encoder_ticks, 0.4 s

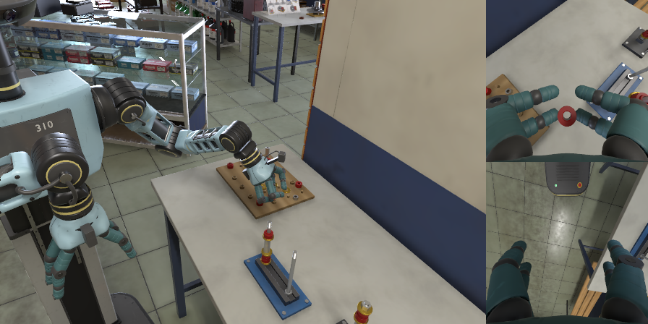R joints 100 19 -83 99 101 -98 -9, 412 -8 292, 0 0 -100, 0 100 0, 112, tips 19 -66 131, 19 66 131, -19 66 131, -19 -66 131. L joints -22 34 37 128 29 -83 114, 405 512 162, 54 32 -78, 51 -86 0, 18, tips 19 17 109, 19 -17 109, -19 -18 109, -19 18 110. Torso joints 787. Base. Camera 883 -94 802, -60 57 -57, 67 74 3
3181,2269,1102,3172,3192,928,1942,112,19,-66,131,19,66,131,-19,66,131,-19,-66,131,1799,2431,2465,3505,2380,1100,3343,18,19,17,109,19,-17,109,-19,-18,109,-19,18,110,787,0,0,2048

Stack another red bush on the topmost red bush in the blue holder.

3181,2270,1102,3173,3192,928,1943,112,19,-66,131,19,66,131,-19,66,131,-19,-66,131,2023,2539,2231,3492,2380,997,3449,18,19,18,109,19,-17,108,-19,-12,106,-19,12,106,787,0,0,2048
